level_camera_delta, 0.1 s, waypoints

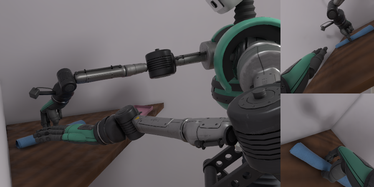R -320 335 943, 1 100 1, -72 0 70, 23, tips 14 21 125, 24 59 126, 7 60 127, -10 43 56, -22 42 51. L -191 317 692, -44 88 19, 83 48 -29, 30, tips 55 -104 75, 27 -143 97, 5 -153 102, -18 -145 97, -40 -123 85. Base. Camera 1234, 0 21 98, 100 2 0

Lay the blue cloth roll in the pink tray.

R502461503500500500486t503525494i497487495m499488494r500500500l501499501 L500500500500500500499t500500500i500501500m500500500r500499499l500500499 B500500500
